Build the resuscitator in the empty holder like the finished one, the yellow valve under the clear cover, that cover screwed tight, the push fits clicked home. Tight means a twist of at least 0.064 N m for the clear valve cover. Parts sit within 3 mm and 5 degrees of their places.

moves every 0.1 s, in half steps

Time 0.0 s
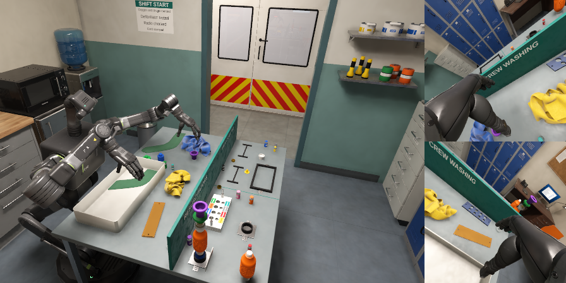C531 R411687493500600500597500476096t515488623i521606624m504606625r487607622l472604602e358659428 L469691587500600500403500524096t515512623i521394624m504394625r487393622l472396602e411686649

R498498500 L498498500
R496492500 L496492500
R496480500e508502501 L496478500e503496492
R494464499500500498500e513500505 L494460499500500498500e502488484
R494450501e513488507 L494446499e500474482
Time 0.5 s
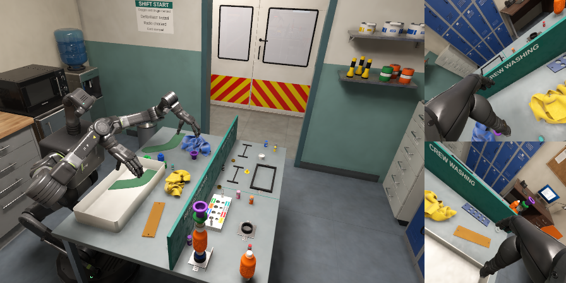C531 R411683493500600500597500476096t515488623i521606624m504606625r487607622l472604602e359659428 L468686587500600500403500524096t515512623i521394624m504394625r487393622l472396602e411685647

R494442501e509480509 L494442499e498466480
R496446500e505474510 L496446500e496464482
R500448498e501470508 L500448500e494460484
R500452498e499468508 L500450500e493458489
R500454498e499470506 L500454498e495460488
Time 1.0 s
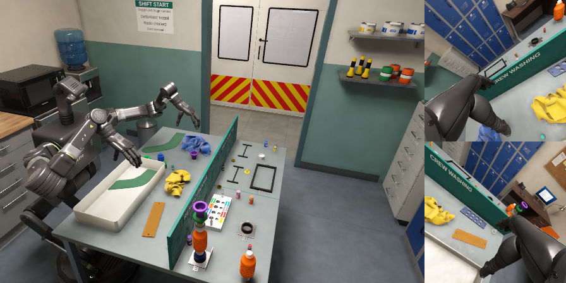C531 R410670494500600500597500476096t515488623i521606624m504606625r487607622l472604602e360652430 L468673587500600500403500524096t515512623i521394624m504394625r487393622l472396602e410675643

R500456500e501470506 L498456498e495462490
R498456500e501472508 L500456500e495464488
R498454500e503472508 L500454500e497464488
R500460498e503476506 L498460498e497468488
R500462498e505478508 L498462498e497470488
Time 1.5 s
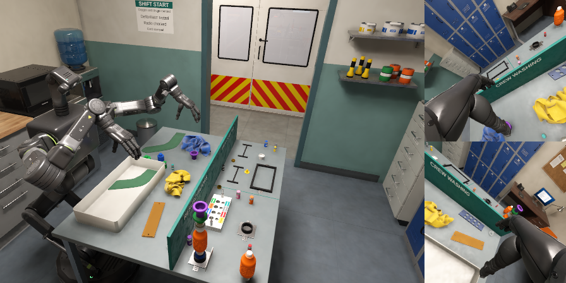C531 R411659494500600500597500476096t515488623i521606624m504606625r487607622l472604602e360645432 L468663587500600500403500524096t515512623i521394624m504394625r487393622l472396602e409666641

R500466498e505482506 L500466498e497472488
R500478500e509494507 L500478498e499484488
Re509506505 L500492500e501498490
hold
R498496498500500500500
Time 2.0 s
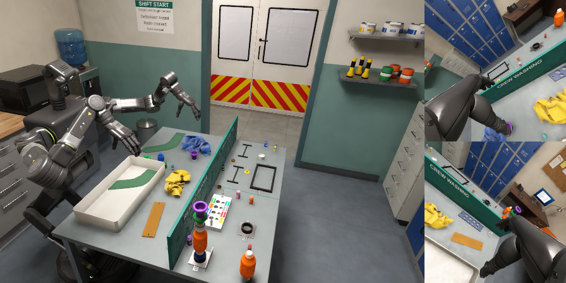C531 R411656493500600500597500476096t515488623i521606624m504606625r487607622l472604602e361644433 L469660587500600500403500524096t515512623i521394624m504394625r487393622l472396602e409663638

L496494500500500500500
hold
hold
hold
R498498500 L498498498i501500500r500516501l500505502
Li502500500m501500500r500543492l502529507
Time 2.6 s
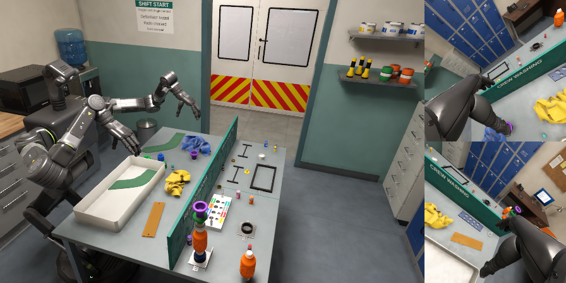C531 R411656493500600500597500476096t515488623i521606624m504606625r487607622l472604602e361643433 L469659587500600500403500524096t515512623i521394624m504394625r488396622l472397603e409663638

Lm502500500r502563465l506558492
Li502500500r503550448l507560464
Lr503524456l505535455
Lr501504478l501509465
hold
